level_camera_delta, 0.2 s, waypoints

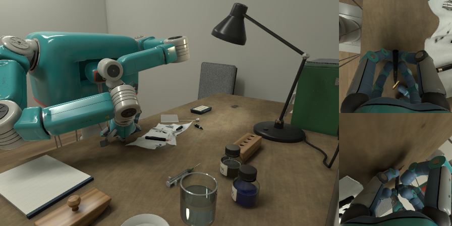R -171 305 686, -25 74 62, -27 -67 69, 6, tips 0 0 123, 19 0 91, 0 20 91, -19 0 91. L -145 284 764, 24 95 20, 93 -28 24, 15, tips 0 14 122, 14 0 122, 0 -14 122, -14 0 122. Camera 315, 0 31 95, 100 1 0

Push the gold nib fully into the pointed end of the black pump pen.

R500500500500501500501t500500500i500500500m500500500r500500502 L500499501500500501485t500496498i493500497m500506497r507500497
